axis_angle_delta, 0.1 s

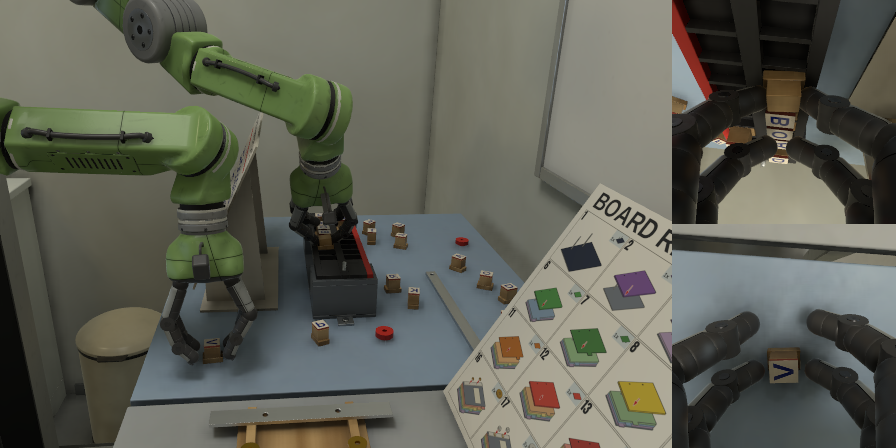R 321 -255 32, 2 -19 -98, -100 -9 0, 29, tips 18 -22 146, 18 22 147, -18 22 147, -18 -22 147. L 484 -22 97, 8 51 -86, -100 -1 -9, 16, tips 18 15 147, 18 -17 147, -18 -12 146, -18 10 145. Base. Camera 405 -883 434, 11 93 -36, 99 -11 2

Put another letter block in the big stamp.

right position: 0.0 0.0 0.0; gripper: 2.8; thumb: 0.0 0.0 0.0; index: 0.0 0.0 0.0; middle: 0.0 0.0 -0.1; ring: 0.0 0.0 0.0
left position: 0.2 0.0 -0.3; rotation: 0.08 1.00 0.01 2.0; gripper: 0.1; thumb: 0.0 -0.2 -0.1; index: 0.0 0.4 -0.1; middle: 0.0 -0.2 0.0; ring: 0.0 0.1 0.0
base: 0.0 0.0 0.0
